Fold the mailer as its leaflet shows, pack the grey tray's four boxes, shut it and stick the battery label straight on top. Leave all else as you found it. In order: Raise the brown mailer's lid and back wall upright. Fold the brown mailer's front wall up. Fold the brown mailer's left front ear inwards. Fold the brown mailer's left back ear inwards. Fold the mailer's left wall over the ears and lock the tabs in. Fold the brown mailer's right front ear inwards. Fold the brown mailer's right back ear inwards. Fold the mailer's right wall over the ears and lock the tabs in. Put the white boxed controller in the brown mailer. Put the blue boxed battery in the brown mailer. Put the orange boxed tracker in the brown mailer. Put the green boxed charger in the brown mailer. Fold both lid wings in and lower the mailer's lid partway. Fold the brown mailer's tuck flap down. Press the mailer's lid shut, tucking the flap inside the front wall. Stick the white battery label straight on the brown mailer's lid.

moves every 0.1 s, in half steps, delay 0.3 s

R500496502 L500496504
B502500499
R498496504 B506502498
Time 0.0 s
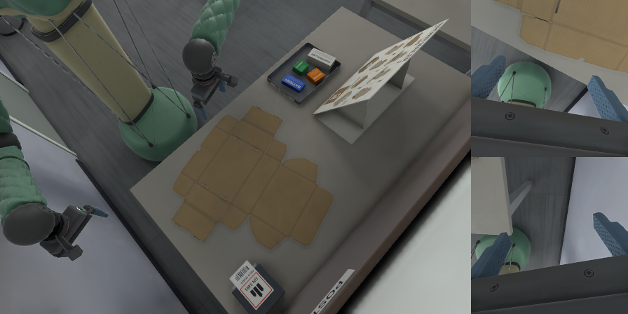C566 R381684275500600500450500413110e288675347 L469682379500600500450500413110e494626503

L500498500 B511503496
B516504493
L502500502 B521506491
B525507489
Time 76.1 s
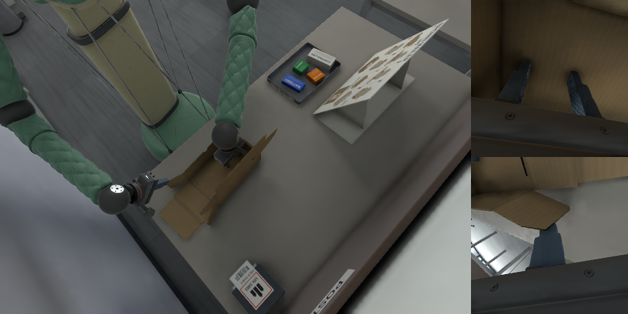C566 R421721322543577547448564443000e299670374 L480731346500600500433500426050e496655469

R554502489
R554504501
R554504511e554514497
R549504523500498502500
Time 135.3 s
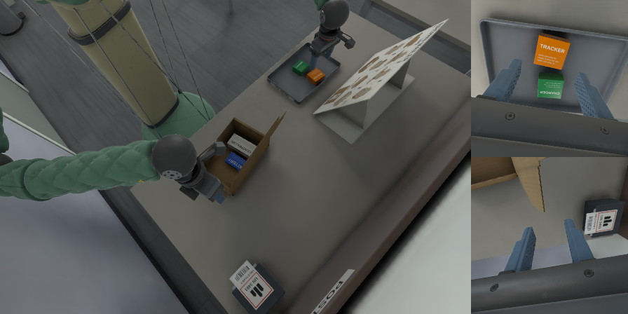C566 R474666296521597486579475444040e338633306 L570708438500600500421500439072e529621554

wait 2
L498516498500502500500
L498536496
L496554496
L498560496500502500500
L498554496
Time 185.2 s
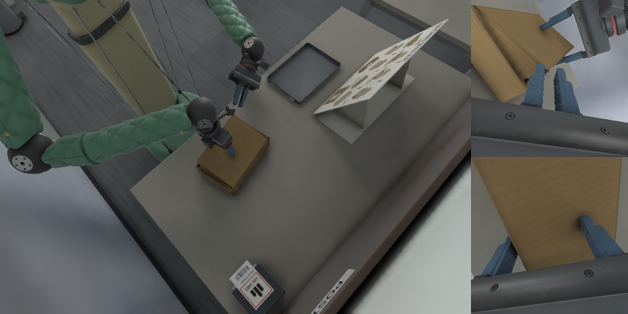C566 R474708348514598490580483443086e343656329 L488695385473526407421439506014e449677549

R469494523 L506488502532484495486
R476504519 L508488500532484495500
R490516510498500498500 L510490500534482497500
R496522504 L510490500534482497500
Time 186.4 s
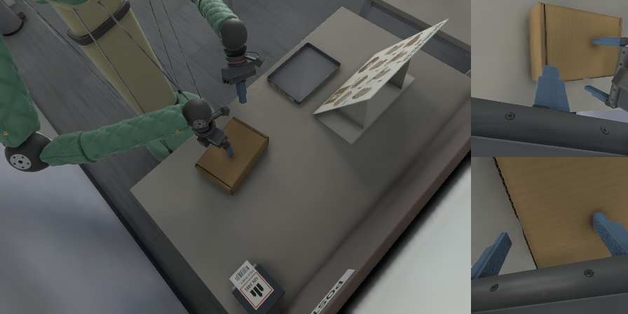C566 R469714351515598490580482443110e338658331 L494689384509585448428469438000e449682525

R500460498 L506490498530484497500
R502440480496502496500 L504490498524488497500
R505436458490502490460 L502490500516492498500
R510456430484504482460 L502494502508496498500
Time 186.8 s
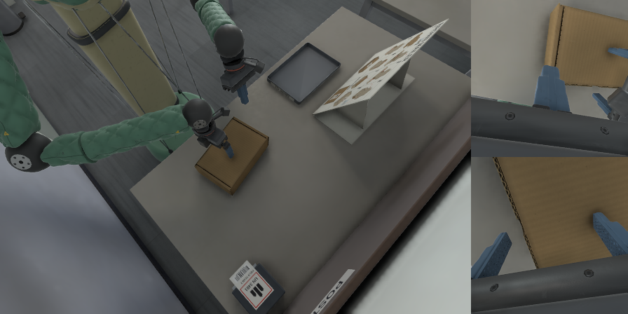C566 R469713351514598490580483443110e338657331 L496687382517594471436488424000e453682510

R512478402479506476460 L500496502
R515490390477506473500
R513496390477504473460
R513498390477506473460
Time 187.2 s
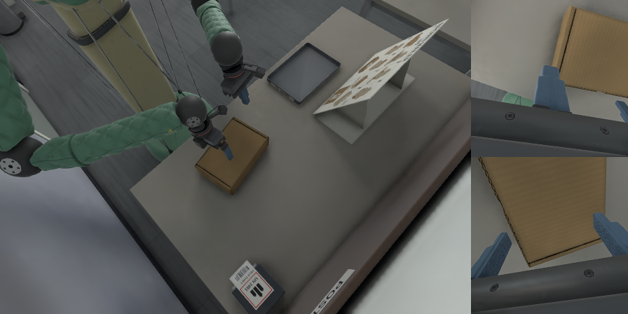C566 R470702341521596483578473443109e335653326 L497686381520597485442500419000e456681502

R513500390477506471500
R513504388475506471500
R512504392475506471500
R512506394475506471500
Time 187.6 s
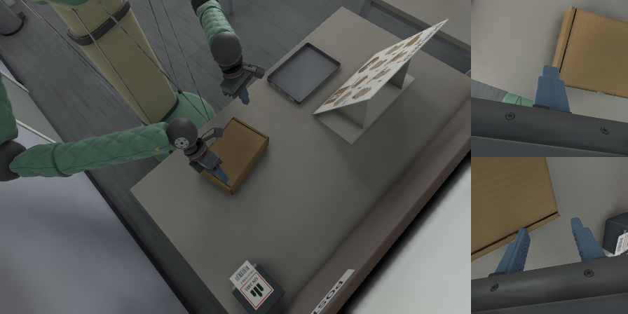C566 R473701317538586467568449447045e327648322 L497686381520597485442500419000e456681502

R512506394475506471500
R512506394475506471500
R512506394475506471500
R508504396477506473500
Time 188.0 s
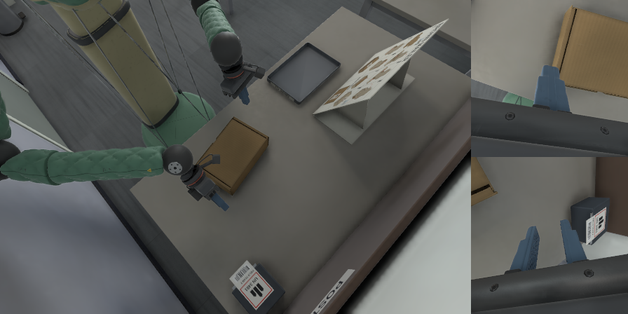C566 R476702292553569450552427455030e322647323 L497686381520597485442500419000e456681502

R504506406479506476500
R500508424482504482500
R497508452488504488500
R497500474494502492500
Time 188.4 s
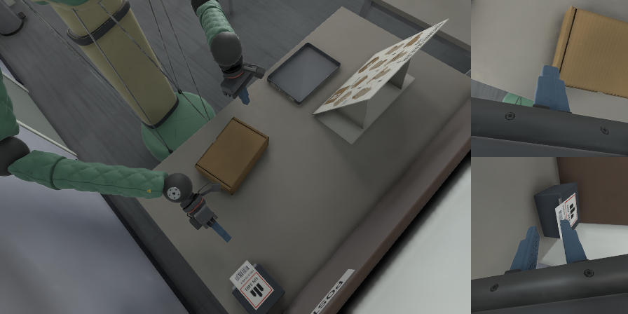C566 R479704269562547438534412467030e323653328 L497686381520597485442500419000e456681502

hold
hold
hold
R508506494 L488494486
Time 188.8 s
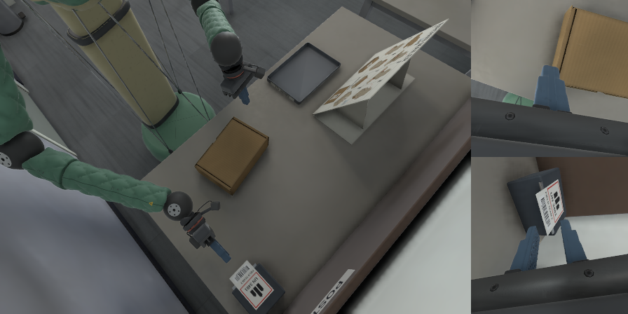C566 R479706256565535433524406475030e327658335 L497686381520597485442500419000e456681503

R516516486 L473490467
R522522479 L457488447498500498500
R529520473 L446484431496500496500
R527512475 L442482425496500494500
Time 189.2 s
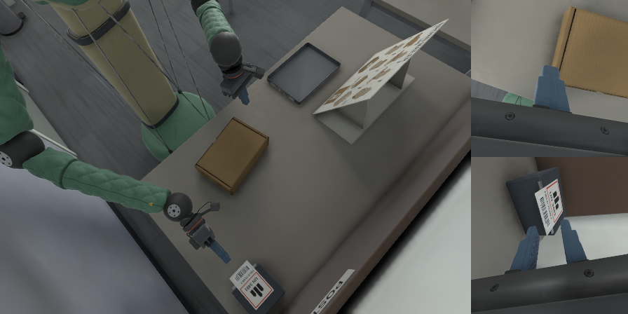C566 R479706256565534433524406475030e328659335 L496686380520597485442500419000e456681501

R524502479 L444482429496502494500
R520496480 L453484443
R518494482 L467486459498500498500
R512494492 L482492482
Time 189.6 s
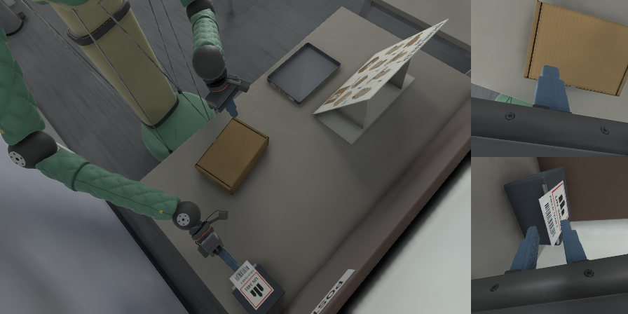C566 R485711250565534433523406475030e336660335 L485683366523596484442500419000e451681489

L494496496498500500500
hold
R498496502498502500470 L500496504
hold
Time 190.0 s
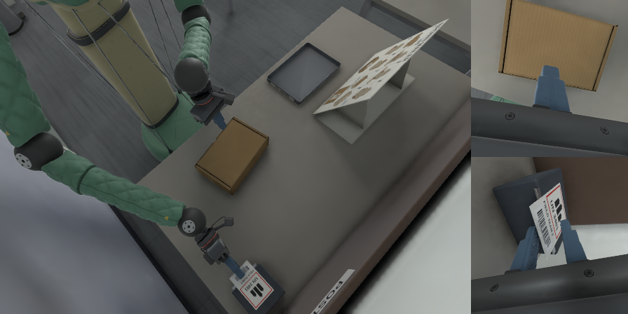C566 R489711246565534433524406475030e342660334 L477681356525595483441501419000e448680480

R500496502500500500500
hold
hold
hold
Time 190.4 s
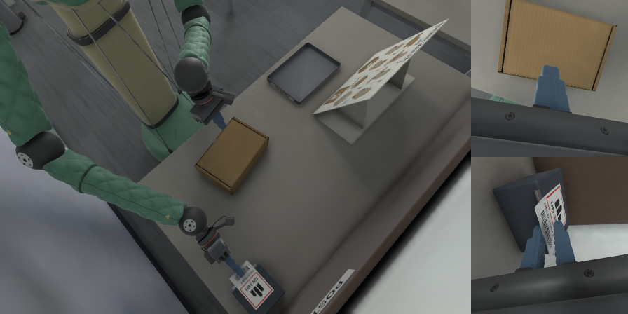C566 R489711246565534432523406475003e342660335 L477681356525595482441500419000e448680480

R498480502
R498462504
R492446508
R486436516
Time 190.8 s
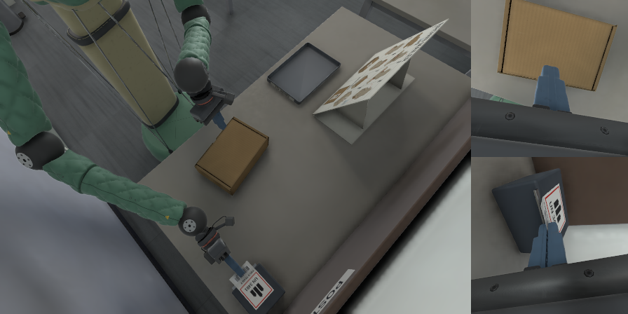C566 R489711246565534432523406475000e342660334 L477681356525595482441500419000e448680480

R475428531498498498500
R465430551498494498500
R454454571496494498500
R448480581496494496500
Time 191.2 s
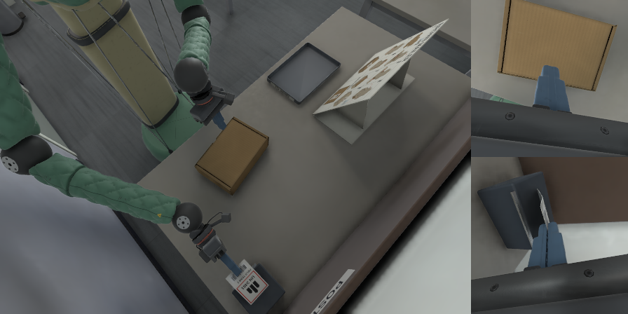C566 R487699248565534432523406475000e336656330 L477681356525595482441500419000e448680480

R446496589496494496500
R446498593496494496500
R452498595494490494500
R458498597494488492500e443514553
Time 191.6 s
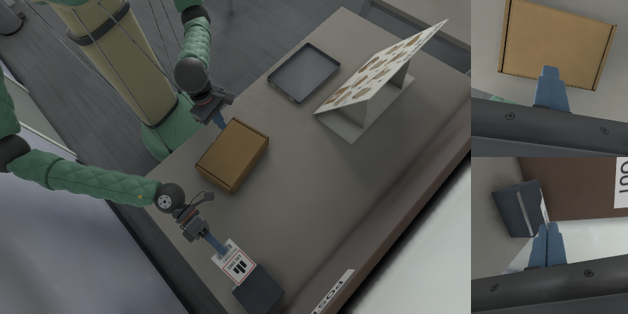C566 R477691263569531434523405478000e320654331 L477681356525595482441500419000e448680480

R464502603494488492500
R472502603494492494500
R480504604496494496500
R488504608
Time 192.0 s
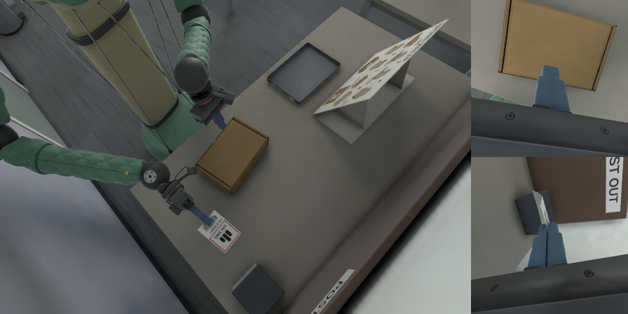C566 R466692284575526439520403483000e305657342 L477681356525595482441500419000e448680480

R496504606498496498500
R504504606e497524556
R512504604e507526554
R520502606498498498500e515530558 L500500500
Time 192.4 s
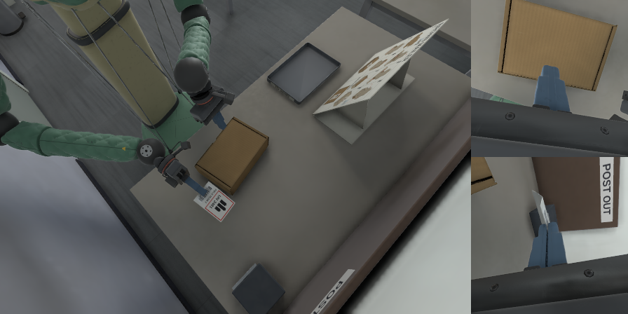C566 R462693307578523441518403486000e297662356 L477681356525595482441500419000e448680480

R528502601 L504510492502500504500
R534502595 L511522478506500508500
R534504587500498500500 L517538462508500512500
R528510571 L521548452510500514500
